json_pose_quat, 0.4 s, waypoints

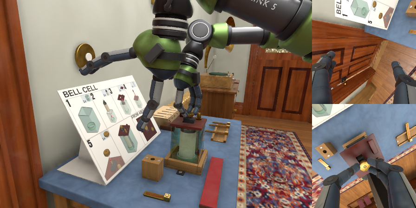R 564 132 189, -4 -18 -98, -17 -97 18, 16, tips 0 -17 144, 12 15 145, -12 17 146. L 563 435 291, 65 29 -71, -64 -29 -71, 126, tips 0 75 145, 12 -74 147, -12 -74 147. Base. Camera 273 690 378, 58 -77 -26, -79 -61 1
{"right": {"position": [0.564, 0.132, 0.189], "rotation": [0.091, 0.992, -0.086, -0.013], "gripper": 0.016, "thumb": [0.000, -0.017, 0.144], "index": [0.012, 0.015, 0.145], "middle": [-0.012, 0.017, 0.146]}, "left": {"position": [0.563, 0.435, 0.291], "rotation": [0.320, -0.776, 0.501, -0.209], "gripper": 0.126, "thumb": [0.000, 0.075, 0.145], "index": [0.012, -0.074, 0.147], "middle": [-0.012, -0.074, 0.147]}, "base": [0.000, 0.000, 0.000]}

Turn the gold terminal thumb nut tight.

{"right": {"position": [0.564, 0.133, 0.189], "rotation": [0.079, 0.953, -0.290, -0.027], "gripper": 0.001, "thumb": [0.000, -0.003, 0.139], "index": [0.012, 0.005, 0.142], "middle": [-0.012, 0.004, 0.142]}, "left": {"position": [0.563, 0.434, 0.291], "rotation": [0.322, -0.776, 0.500, -0.211]}, "base": [0.001, 0.000, 0.000]}
